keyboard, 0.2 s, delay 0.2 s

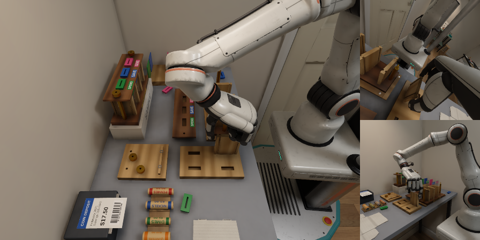R 143 502 392, 2 100 0, 100 -2 -2, 58, tips 22 10 177, 21 118 178, 9 62 105, -14 57 94, -30 55 84. Base. Camera 620, -2 73 68, 100 3 0

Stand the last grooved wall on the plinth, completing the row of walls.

> f1 s1 x8 thumb 0 2 0 index 0 -3 -4
